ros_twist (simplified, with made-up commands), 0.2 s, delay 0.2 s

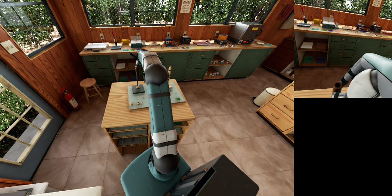R 753 -263 284, 43 27 -86, 54 -84 0, 5, tips 16 32 124, 16 58 126, 7 45 63. Base. Camera 7 127 723, 58 -39 -71, -56 -83 0

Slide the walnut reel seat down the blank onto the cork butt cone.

twist: {linear: {x: 0.002, y: 0.002, z: -0.170}, angular: {x: 0.00, y: 0.00, z: 0.00}}
gripper: {position: 0.000}
thumb: {thumb_x: 0.000, thumb_y: 0.000, thumb_z: 0.000}
index: {index_x: 0.000, index_y: 0.000, index_z: 0.000}
middle: {middle_x: 0.000, middle_y: 0.000, middle_z: 0.000}
cmd_vel: {linear: {x: 0.000, y: 0.000}, angular: {z: 0.00}}
